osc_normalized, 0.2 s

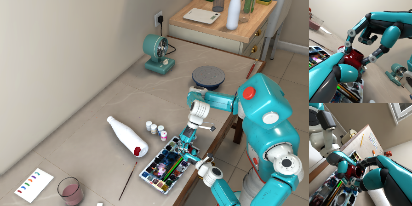R 353 -52 123, 2 -1 -100, 78 63 1, 22, tips 10 16 82, 15 47 83, 4 47 83, -7 28 40, -14 27 36. L 344 -85 99, -17 -98 8, -98 17 -7, 0, tips 16 -39 72, 13 -58 82, 3 -27 63, -9 -63 80, -18 -63 71. Camera 547 554 966, -9 -72 -69, -98 19 -7

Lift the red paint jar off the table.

[0.000, 0.000, 0.000, 0.000, 0.000, 0.000, -0.22, 0.000, -0.059, -0.001, 0.001, 0.050, 0.001, 0.000, 0.056, 0.001, 0.001, 0.000, 0.006, -0.002, 0.000, 0.008, 0.000, 0.000, 0.000, 0.000, 0.000, 0.000, 1.00, 0.000, 0.000, 0.000, 0.000, 0.000, 0.000, 0.000, 0.000, 0.000, 0.000, 0.000, 0.000, 0.000, 0.000, 0.000]
